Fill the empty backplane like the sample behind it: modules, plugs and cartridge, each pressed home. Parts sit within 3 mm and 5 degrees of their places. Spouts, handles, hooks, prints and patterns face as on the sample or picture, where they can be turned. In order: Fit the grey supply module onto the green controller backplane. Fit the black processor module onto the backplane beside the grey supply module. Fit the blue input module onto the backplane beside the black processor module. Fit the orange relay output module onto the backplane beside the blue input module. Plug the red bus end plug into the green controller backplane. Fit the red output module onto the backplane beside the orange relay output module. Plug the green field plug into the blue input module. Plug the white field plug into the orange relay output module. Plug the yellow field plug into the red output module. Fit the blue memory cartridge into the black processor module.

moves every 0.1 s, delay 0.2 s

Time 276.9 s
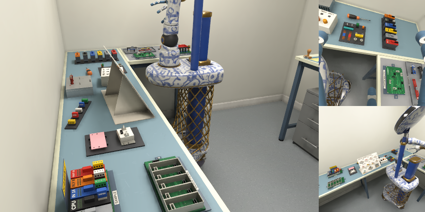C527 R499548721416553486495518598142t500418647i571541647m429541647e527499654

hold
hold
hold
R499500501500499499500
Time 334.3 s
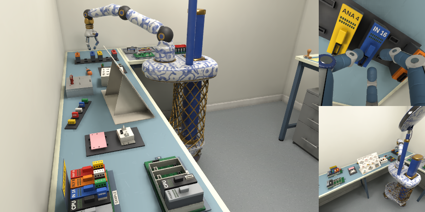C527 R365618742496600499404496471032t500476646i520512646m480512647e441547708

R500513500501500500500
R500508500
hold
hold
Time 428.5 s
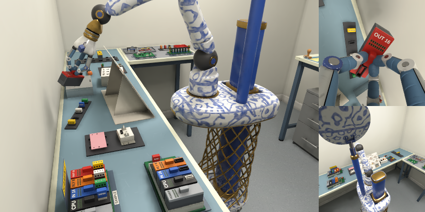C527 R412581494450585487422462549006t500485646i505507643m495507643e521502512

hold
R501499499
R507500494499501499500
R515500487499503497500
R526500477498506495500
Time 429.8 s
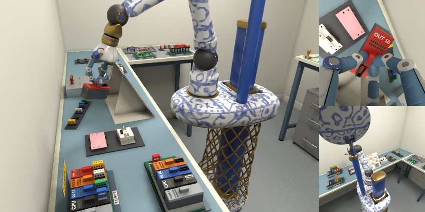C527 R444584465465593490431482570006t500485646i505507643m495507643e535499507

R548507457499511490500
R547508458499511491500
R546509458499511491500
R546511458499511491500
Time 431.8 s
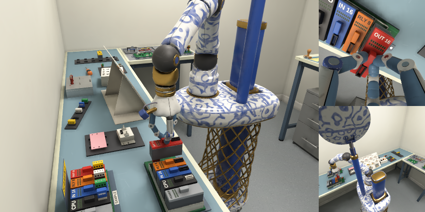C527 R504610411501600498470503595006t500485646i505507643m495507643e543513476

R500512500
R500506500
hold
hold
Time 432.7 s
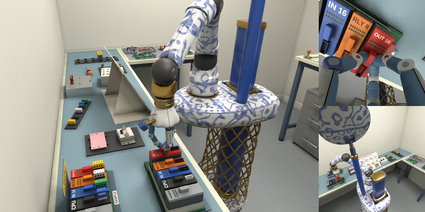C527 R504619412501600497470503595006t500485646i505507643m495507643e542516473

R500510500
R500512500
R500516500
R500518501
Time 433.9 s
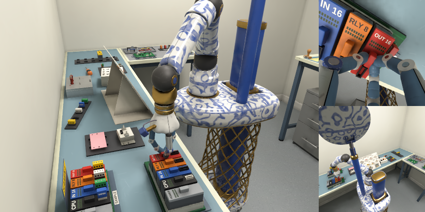C527 R504623411501600497471503596006t500486645i505508643m495508643e541518471

hold
Rt500515493i486489490m514489490
Rt500500499i499500500m501500500
Rt500499500i501500500m499500500
Rt500499499i501501499m499501499
Rt500499499i501501499m499501499
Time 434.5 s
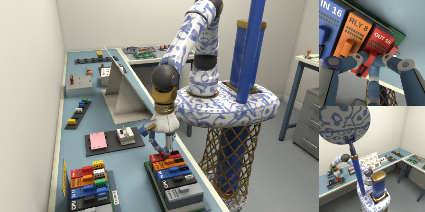C527 R504623412501600497471503596008t500485646i506508644m494508644e541517472

Rt500499499i501501499m498501499
Rt500493500i509503501m491503501
Rt500493501i510503502m489503502
Rt500495501i510502502m490502502
Rt500499501i506501502
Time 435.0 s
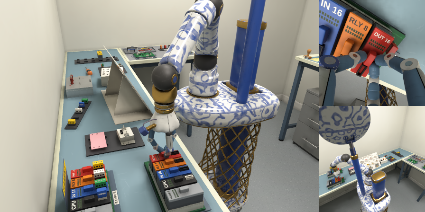C527 R504623412501600497471503596016t500480645i509510644m490510644e541517472

R500495500i504500501m497500501
R499486501i502500501m498500501
R497473504499498501500
R494460509497494502500
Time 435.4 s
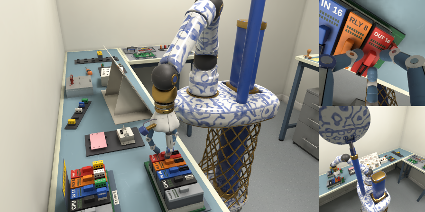C527 R504622412501600498471503596030t500476647i519512646m481512646e542517472

R488453518495489504500
R479452528493484506500
R474456535493479509500
R470462540494476511500
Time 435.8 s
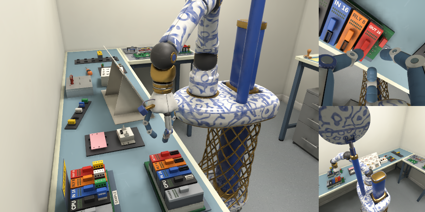C527 R501606416498600493462506592032t500476647i520512646m480512647e543509482

R469468542497475513500
R467472544499475515500
R467477544502475515500
R467480544505475515500
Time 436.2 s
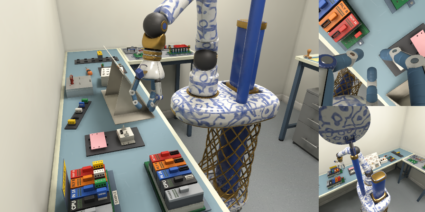C527 R488588432487597481432505573032t500476647i520512647m480512647e544498504

R465482544507475516500
R465485545510475515500
R465488546513475514500
R465490545515475512500
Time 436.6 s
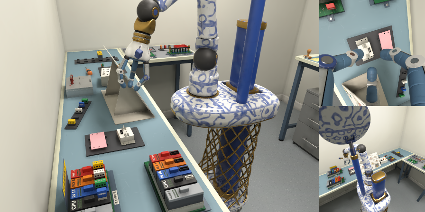C527 R473579452472593478410483541032t500476647i520512647m480512647e546495519

R465492545517475511500
R464494545518476509500
R464497545520476506500
R464500544521476503500
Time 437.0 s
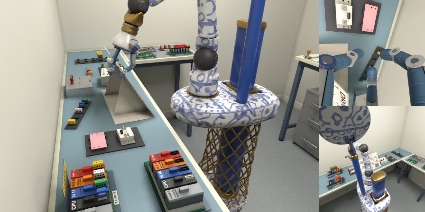C527 R457574472463591485408462499032t500476647i520512647m480512647e547494524

R464503543520476501500
R464505543520476499500
R465508542519476496500
R466511542518476493500
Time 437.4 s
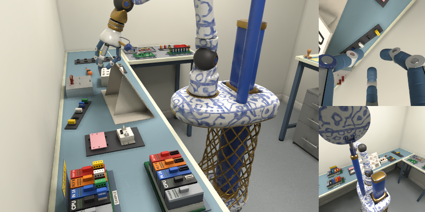C527 R441574493461592498418464455032t500476647i520512647m480512647e540495519

R466515541517476491500e459517483
R467519540515476490500e455521487
R468524539513476488500
R468529539511477486500
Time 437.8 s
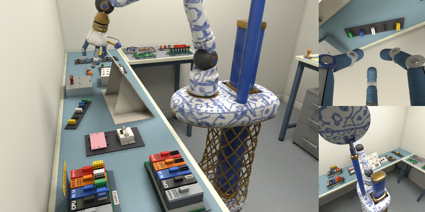C527 R426579512470595510439489422032t500476647i520512647m480512647e524501512

R469537537509478486500
R472544533506479486500
R476550528504481487500
R480556523503485489500
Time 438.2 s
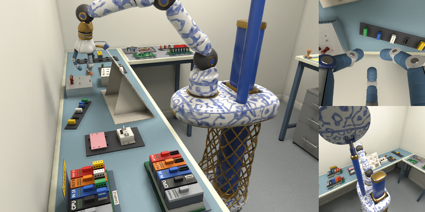C527 R413592529486597518470513406032t500476647i520512647m480512647e502514512

R486557516502490493500
R492553510501493496500
R496542505500496498500
R498529502
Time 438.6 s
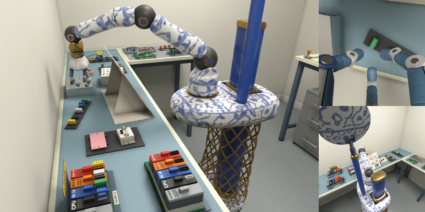C527 R405616540499598520495520402032t500476647i520512647m480512647e484533518

R499516500
R500506499
R500500499500499500500
R500499500
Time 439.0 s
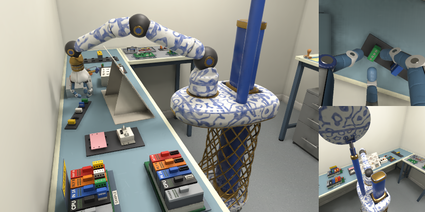C527 R403630541501598520499520402032t500476647i520512647m480512647e479540519

hold
R499504499
R499512497
R499516497
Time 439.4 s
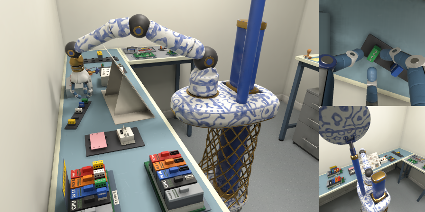C527 R403630541500598520500520402032t500476647i520512647m480512647e479541519

R499515499501500501500
R500511500
R501505500500500500500
hold
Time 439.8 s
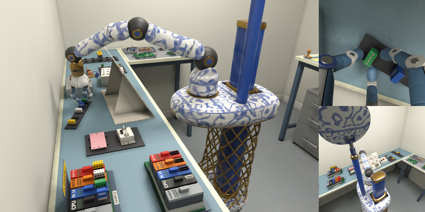C527 R403636541500598521500521402032t500476647i520512647m480512647e478544518

hold
Rt500505500i496497500m504497500
hold
Rt500505500i496497500m504497500
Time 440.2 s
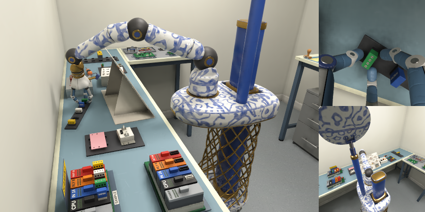C527 R403637541500598521500521402031t500476647i520512647m480512647e478544518

Rt500505500i496497500m505498500
Rt500501500i495497500m505498500
Rt500507497i491495496m509495496
Rt500521488i476486483m523485483
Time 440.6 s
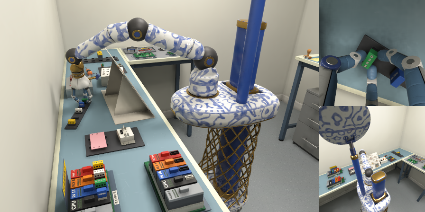C527 R403637541500598521500521402021t500481647i516509647m484510647e478544518

Rt500532479i464479467m536479467
R500495500t500533476i467478466m533478466
R500486500t500533477i471478470m529478470
R502473499500500501500e506486496
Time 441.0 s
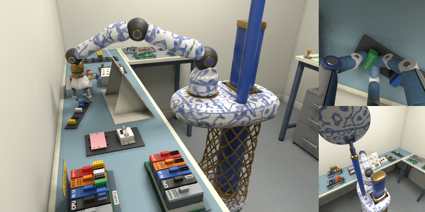C527 R403637540500598521500521402008t500484645i505508642m495508642e478544518

R504460496
R507451491500500503500
R511445487500499504500m529478469
R516443482499499506500
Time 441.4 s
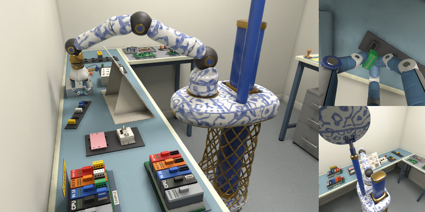C527 R404624539498598521499521402007t500485645i505508642m495508642e481538517

R520446476499499507500
R525452471499498508500
R529457466498498509500
R532462461497498510500
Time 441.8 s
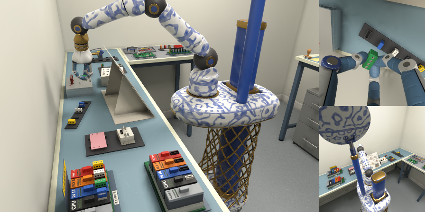C527 R411600530487597520499520402007t500485645i505508642m495508642e495520514

R534468458496497509500
R535474457495497508500
R536478455494497508500
R538482454493496507500
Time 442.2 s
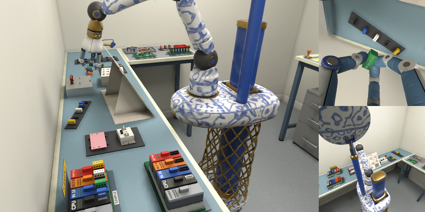C527 R425584512472595514501515401007t500485645i505508642m495508642e518504513

R538486453493496505500
R538489452493496503500
R538492452492495502500
R538495453492495501500
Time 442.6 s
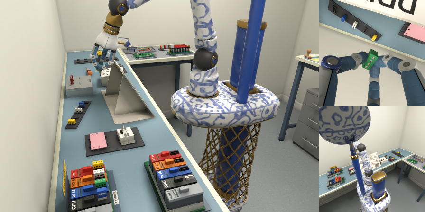C527 R441576491461592503505505400007t500485645i505508642m495508642e537496518

R538498452493495499500
R538501451493495497500
R538502451493495496500
R537504452495495494500
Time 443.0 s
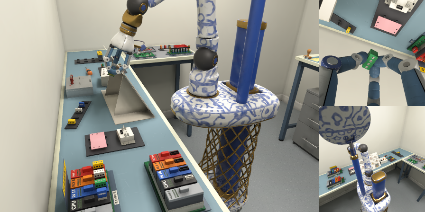C527 R458575470460591490513494401007t500485645i505508642m495508642e545494522

R538507451496495493500
R537509451497495493500
R537510452498495492500
R537513452500496492500
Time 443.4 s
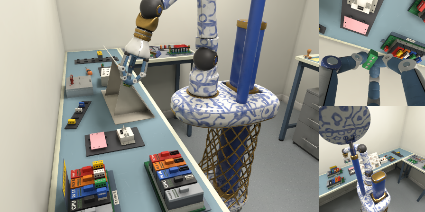C527 R475577448469593481519486403007t500485645i505508642m495508642e546495520

R536516451502496492500e492508465
R535518452504496492500e493512460
R535520453505496492500
R535523454506496492500
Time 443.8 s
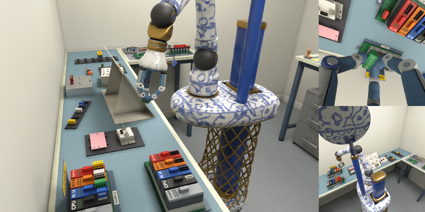C527 R492583426481596481523486404007t500485645i505508642m495508642e543497508

R534526455508497493500
R532531457509498494500
R529537459509498495500
R525540467507498496500
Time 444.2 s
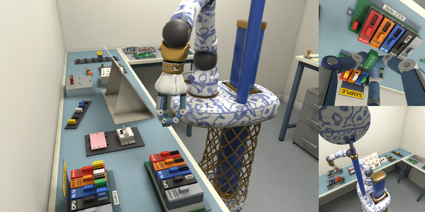C527 R507594406492599493526495404007t500485645i505508642m495508642e539506487

R518542477505498497500
R510536486503499498500
R504525493
R501514498500500500500
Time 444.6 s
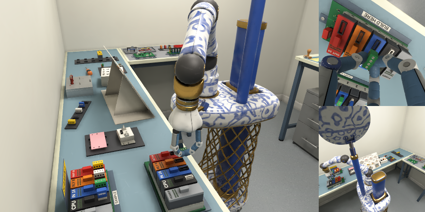C527 R517612394498600504529504404007t500485645i505508642m495508642e538522468

R500505500
hold
hold
hold
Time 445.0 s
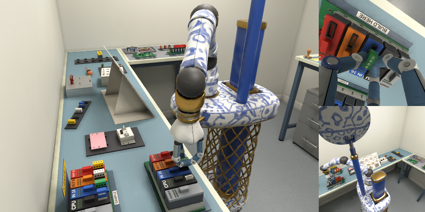C527 R518617392498600504529505404007t500485645i505508642m495508642e537527464

R501501501499499499500
R502502501
R501502501499500499500
R500502500
R499503500
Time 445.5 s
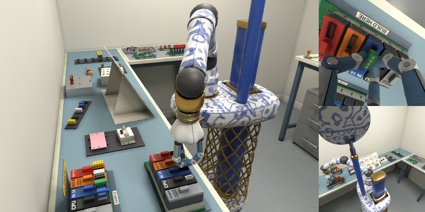C527 R518618393499600503530504405007t500485645i505508642m495508642e537526465

R500504500
R501503500
R501503501
R501504501
